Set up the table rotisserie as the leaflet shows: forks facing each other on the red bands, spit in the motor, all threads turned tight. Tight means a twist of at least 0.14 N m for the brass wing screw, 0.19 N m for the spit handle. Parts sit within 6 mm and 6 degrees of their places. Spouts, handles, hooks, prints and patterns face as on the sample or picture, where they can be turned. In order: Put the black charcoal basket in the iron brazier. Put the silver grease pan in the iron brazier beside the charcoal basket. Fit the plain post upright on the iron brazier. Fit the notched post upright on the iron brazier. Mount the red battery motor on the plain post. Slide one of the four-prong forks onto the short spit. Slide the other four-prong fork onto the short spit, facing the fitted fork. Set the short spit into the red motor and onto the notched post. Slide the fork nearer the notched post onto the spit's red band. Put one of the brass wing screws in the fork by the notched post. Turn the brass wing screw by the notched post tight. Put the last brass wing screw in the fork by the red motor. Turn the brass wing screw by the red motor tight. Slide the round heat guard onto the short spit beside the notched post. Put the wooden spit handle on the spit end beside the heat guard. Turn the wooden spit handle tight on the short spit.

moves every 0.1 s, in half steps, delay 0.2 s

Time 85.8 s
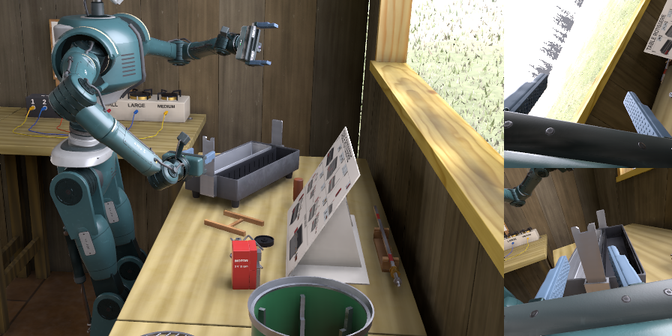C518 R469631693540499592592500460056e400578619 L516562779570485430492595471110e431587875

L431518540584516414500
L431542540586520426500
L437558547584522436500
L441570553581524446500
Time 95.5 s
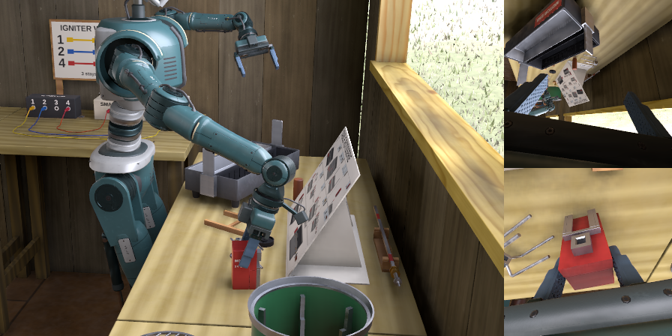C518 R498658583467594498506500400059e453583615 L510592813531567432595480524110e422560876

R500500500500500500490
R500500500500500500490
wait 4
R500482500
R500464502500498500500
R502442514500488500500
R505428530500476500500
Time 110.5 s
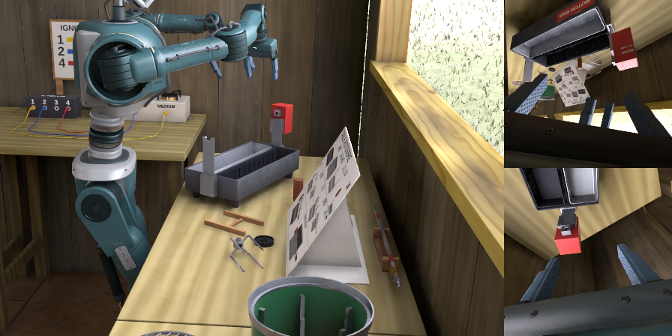C518 R509593784514594530409501541082e487556696 L488593802541567438590480537110e394560854

B484461533
B484460533
B483459534
B483459534
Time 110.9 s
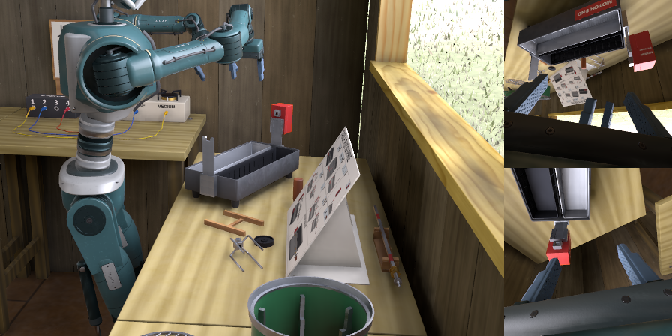C518 R497593777512594531405501532082e483556688 L475593793547567442586480546110e376560836

B483460533
B484461532
B485462532
B485463531
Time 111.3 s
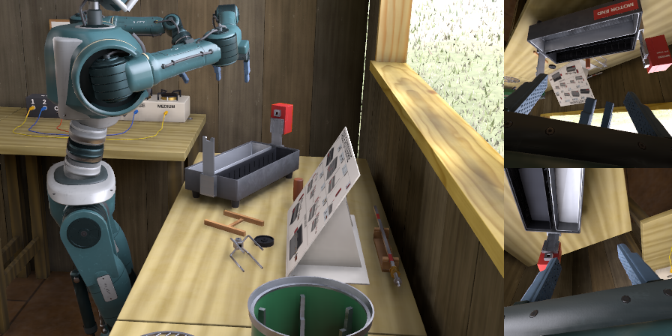C518 R486593769508594532403501523082e481556678 L462592782552567447582480554110e360560815

B485465529
B486467527
R500500500 B487470525
B488473523
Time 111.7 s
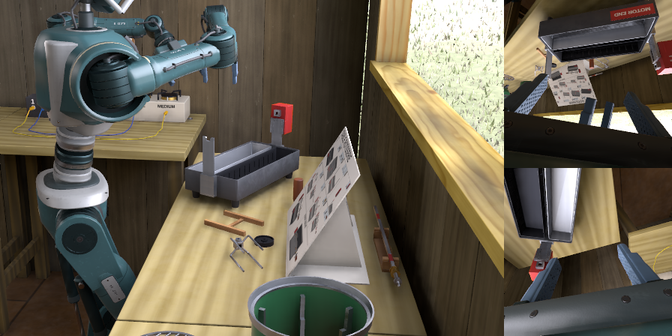C518 R476593760506594533401501514082e479556669 L451592771557567452576480561110e346560794

B490475521
B491478519
B492481516
B493485513
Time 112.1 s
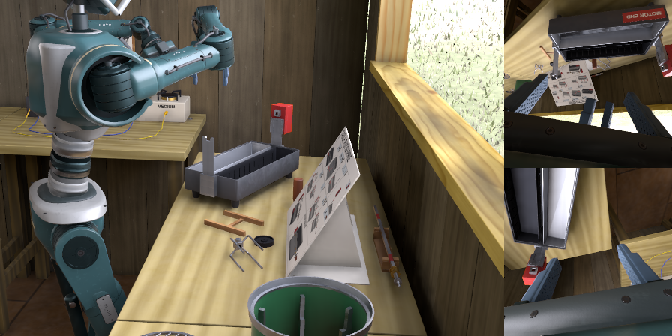C518 R470593753503594533400501507082e479556663 L444592762560567455572480566110e337560778

B495489510
B497492506
B498496503
hold
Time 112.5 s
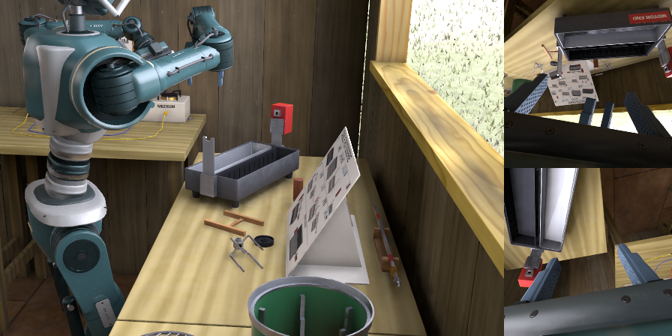C518 R466593749502594533400501504082e479556659 L441592758561567458570480569110e333560768

B500499501
B499498501
B499497502
B498497503
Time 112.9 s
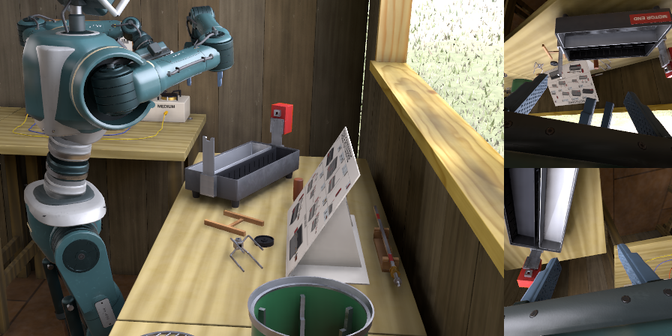C518 R466593749502594533400501503082e479556658 L440593757562567458569480569110e332560767

B498496504
B498495504
B498494505
B497493506
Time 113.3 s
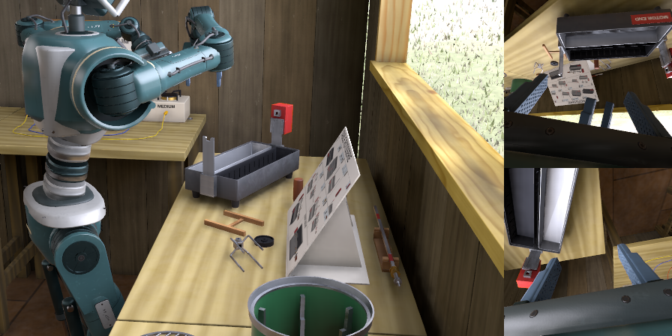C518 R465593748502594533400501502082e479556657 L439593756562567458569480570110e331560765

B496493506
B496492506
B497492507
B497491508
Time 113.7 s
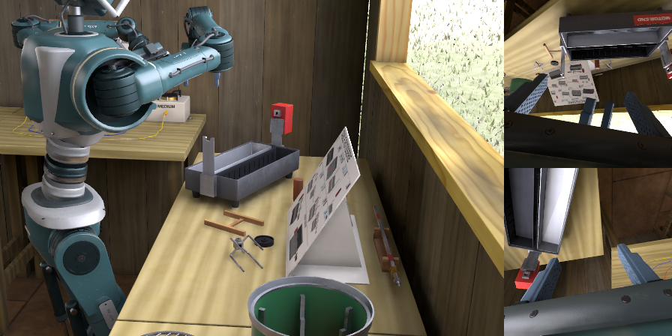C518 R463593746501594533400501501082e479556656 L437592754563567459568480571110e329560761

B496491508
B495490508
B495490508
B496490508
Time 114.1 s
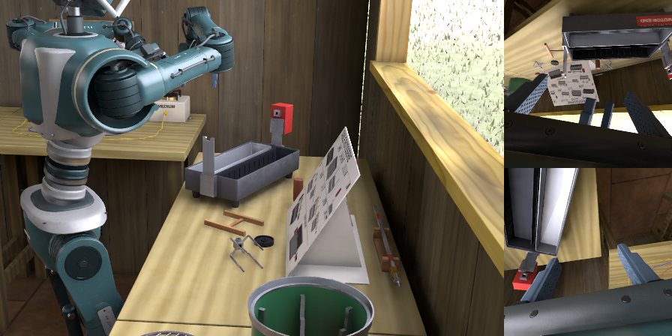C518 R462593744500594533400501499082e479556654 L436593751563567461566480572110e327560755

B496490508
B496490509
B495490509
B495490508
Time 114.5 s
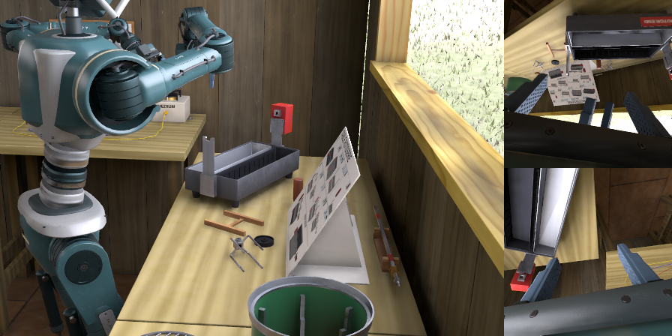C518 R460593741499594533400501496082e479556651 L433593747564567462564480574110e325560749

B496490508
B496491508
B496491508
B496491507
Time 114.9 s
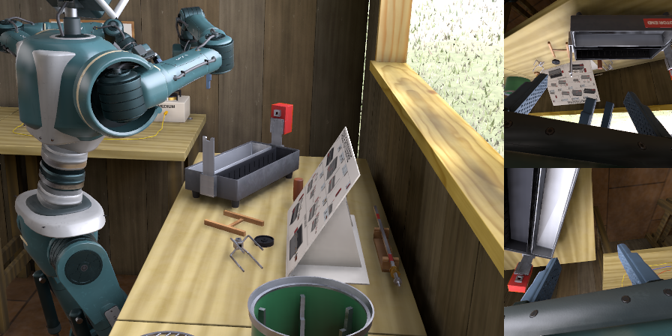C518 R458593738499594533400501494082e479556649 L431592744565567464563480575110e323560743

B497492507
B497493506
B497493506
B497493505
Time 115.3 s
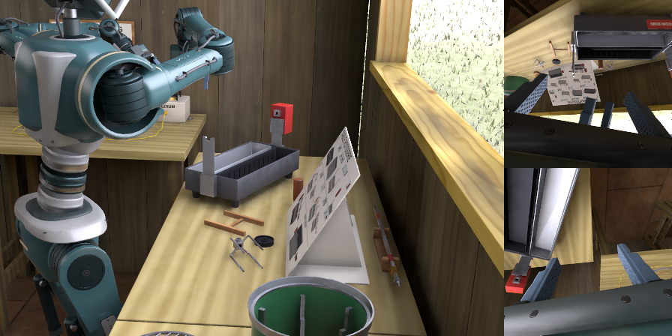C518 R456593735498594533400501491082e479556647 L429592740566567466561480577110e321560737

B497494505
B498495504
B498496504
B498497503
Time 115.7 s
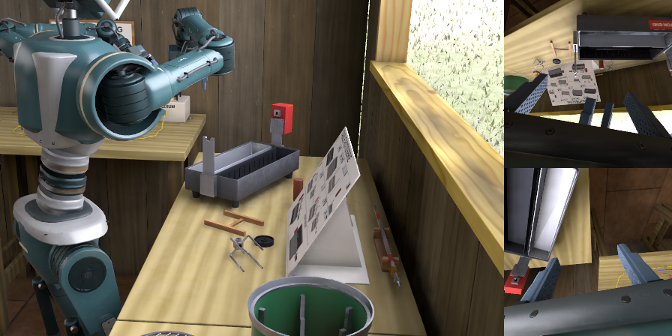C518 R455593733497594533401501490082e480556645 L428592738567567467560480578110e320560733

hold
B500499501
hold
hold
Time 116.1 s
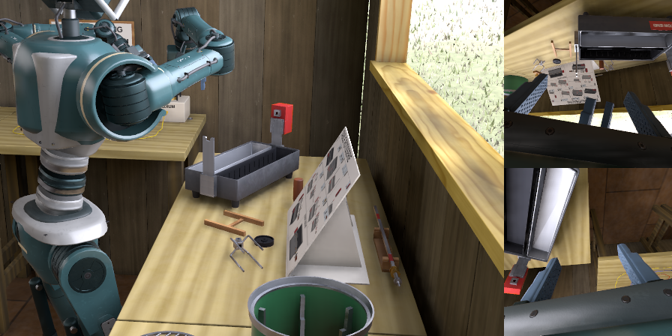C518 R454593732497594533401501489082e480556644 L427592737567567467559480578110e319560731

hold
hold
hold
hold
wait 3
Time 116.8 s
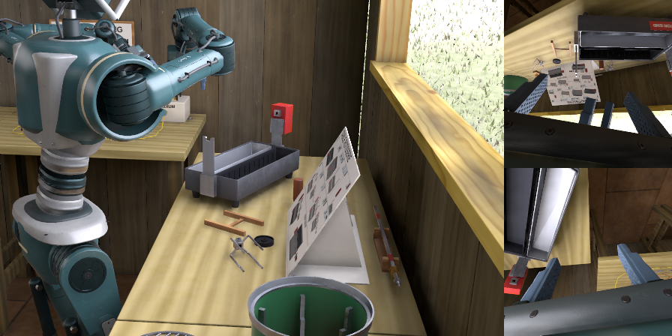C518 R454593732497594533401501489082e480556644 L427592737567567467559480578110e319560731

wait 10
R500502500 L500502500
R500512500e500512500 L500512500e500512500
R500528500e500528500 L500528500e500528500
R500542500e500542500 L500542500e500540500
R500552500e502548500 L500552500e500544500
R500552500e502546500 L500550500e500542500
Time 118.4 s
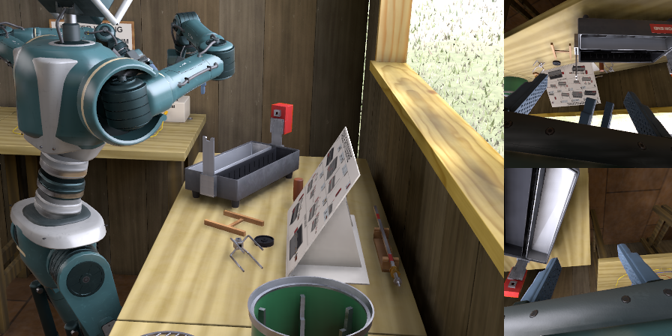C518 R454597732497594533401501489082e480559644 L427597737567567467559480578110e319562731

R500544500e500542500 L500544500e500540500
R500542500e500542500 L500544500e500542500
R500538500e500540500 L500538500e500542500
R500538500e500538500 L500536500e500540500
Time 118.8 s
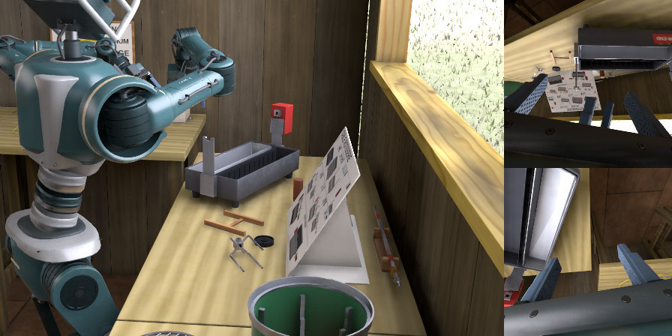C518 R454607732497594533401501489082e480568644 L427607737567567467559480578110e319571731

R500540500e500540500 L500540500e500538500
R500540500e500540500 L500540500e500538500
R500538500e500538500 L500538500e500538500
R500536500e500536500 L500536500e500538500
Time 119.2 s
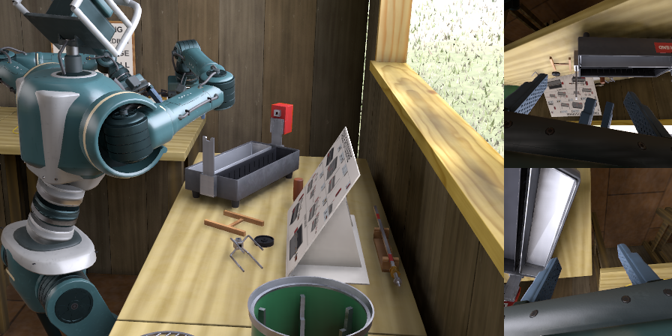C518 R454616732497594533401501489082e480577644 L427616737567567467559480578110e319580731

R500528500e498532500 L500528500e500538500
R500514500e496522500 L500514500e500528500
hold
hold
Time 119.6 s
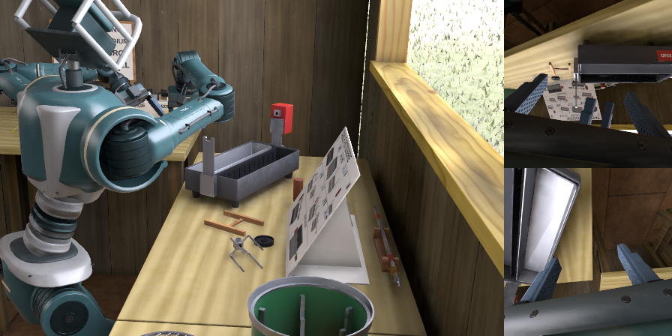C518 R454623732497594533401501489082e480584644 L427622737567567467559480578110e319588731

hold
hold
R496498484500506504460
R493490466500514508460
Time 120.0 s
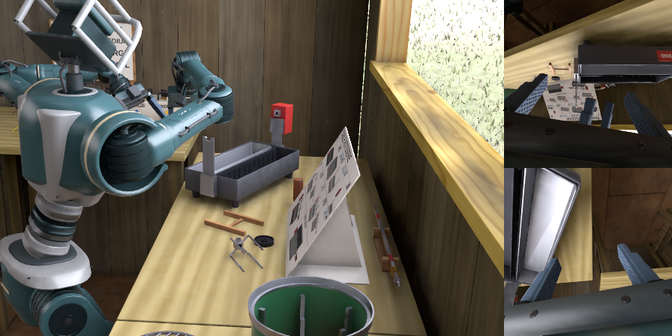C518 R454622732497594533401501489082e480585644 L427622737567567467559480578110e319590731

R491482444500522514460
R488478432502528518460
R486476424502532520462
R488478422499532522500
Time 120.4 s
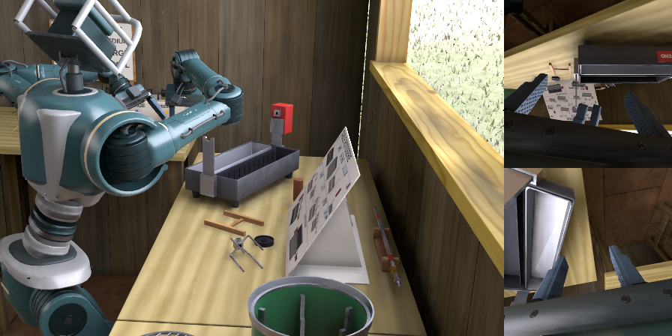C518 R452620724494594534400494501056e485585640 L427622737567567467559480578110e319590731

R494480424499532522500
R500482426499532522500
R508484426499532522500
R514488426500532520500
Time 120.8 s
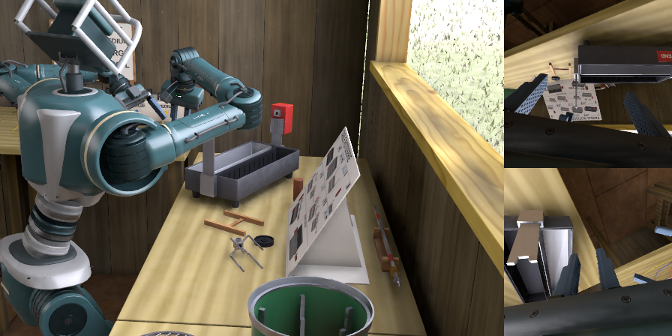C518 R450616708489592537405479524022e497584629 L427622737567567467559480578110e319590731

R522492428500532520500
R528494429499530522500
R534496429499530522500
R540498429498532520500
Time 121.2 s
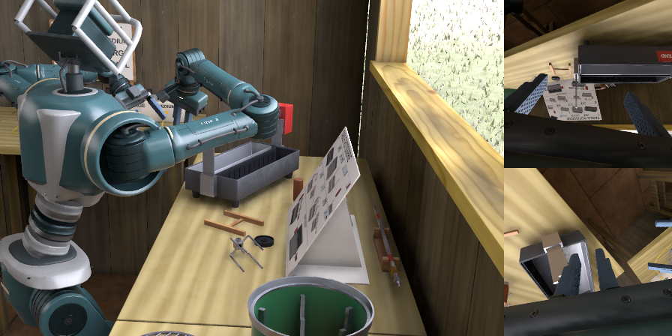C518 R454613692484590541418465545022e506586615 L427622737567567467559480578110e319590731

R542500431498532520500
R542500433500532520500
R542498431500532520500
R542498431500530520500
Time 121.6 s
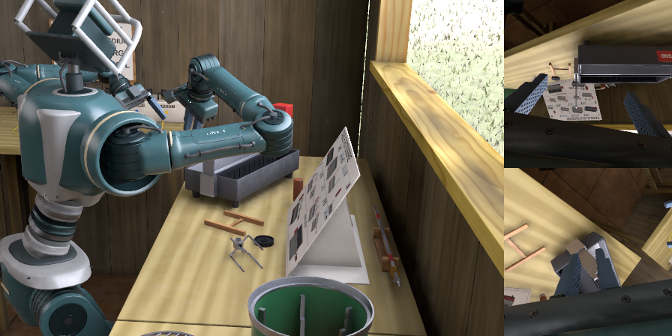C518 R462613677480587545436454562022e513590597 L427622737567567467559480578110e319590731

R542500431500530520500e501512394
R544500431500532520500e493512394
R544498431500532520500
R542500431500530520500
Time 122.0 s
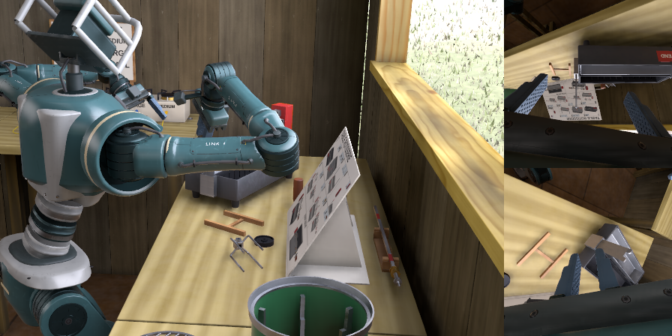C518 R471612663479584550460445574022e515594576 L427622737567567467559480578110e319589731

R542500431500530520500
R544500431500532520500
R544498431500532520500
R544498431500532520500
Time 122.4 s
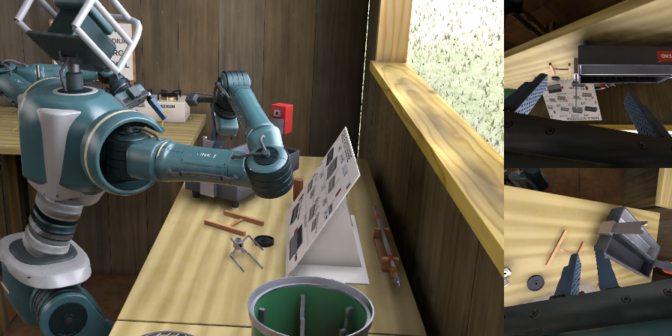C518 R480612648478580556486441579022e510598553 L427622737567567467559480578110e319589731

R544500431500532520500
R544500431500530520500
R544500431500530518500
R544500431500532518500
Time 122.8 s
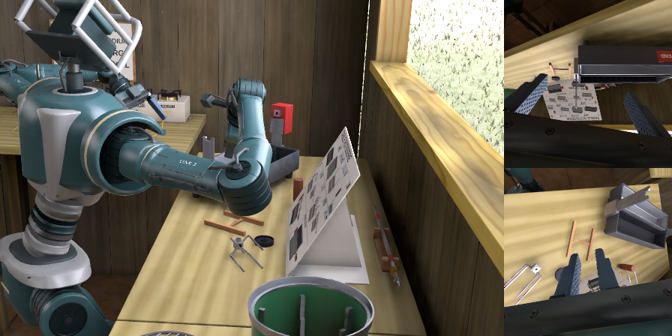C518 R489612633481577561515441579022e498599533 L427622737567567467559480578110e319589731

R544500433502532520500
R546500433502532520500
R548504435500532520500e443494463
R550508437500532520500
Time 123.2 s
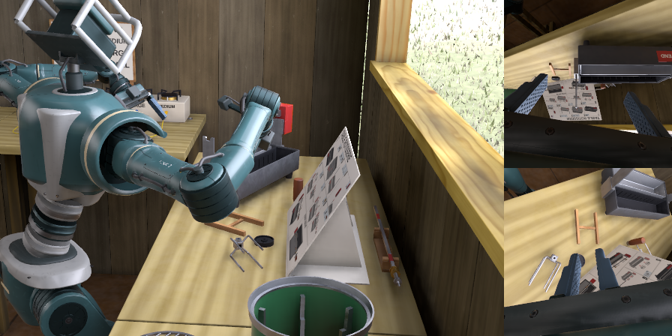C518 R499611619484573566541444572022e483596518 L427622737567567467559480578110e319589731

R551512439500530520500
R553516441500530520500
R557518445500532520500
R561520449500532520500
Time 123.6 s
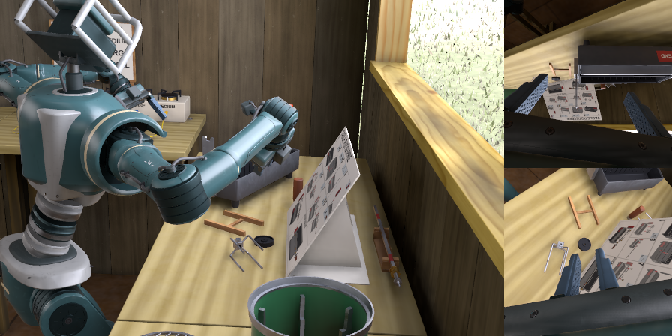C518 R508613607488571569561450561022e472595511 L427622737567567467559480578110e319589731

R561526451500532520500
R563528451500532520500
R563528453500532520500
R563528453500532518500
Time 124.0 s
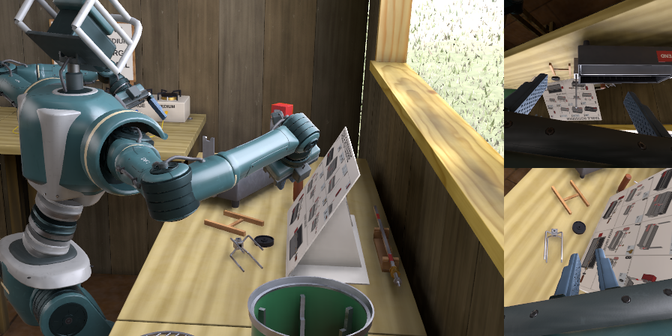C518 R520617596494570572580461545022e467593509 L427622737567567467559480578110e319589731

R563530453500532518500
R565530454500532520500
R567530456500532520500
R571532458500532520500
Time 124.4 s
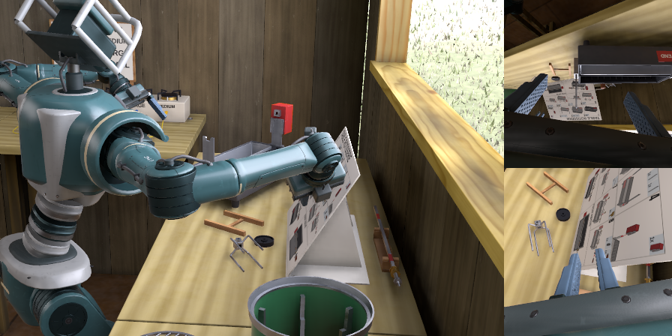C518 R536624585501569572595476522022e468592510 L427622737567567467559480578110e319589731

R577534464500530518500
R581538472500526514500
R580538488500518510500
R578536502500512506500
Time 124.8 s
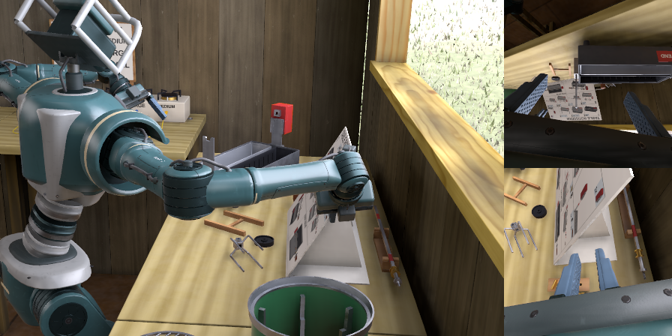C518 R551631576507569572599490500022e475594513 L427622737567567467559480578110e319589731

R576534516500506504500
R570532522
R556524521
R542516517
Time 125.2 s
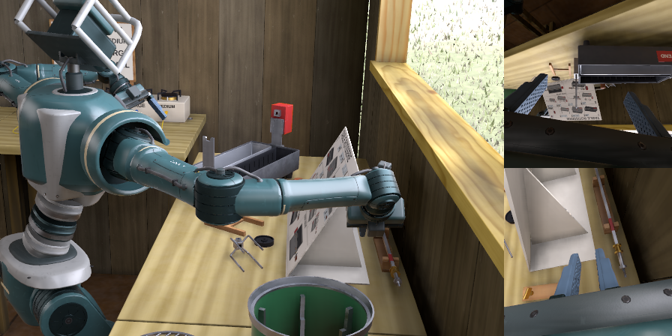C518 R568638577509570571600495493022e488600521 L427622737567567467559480578110e319589731

R522508509
hold
R500500500
hold
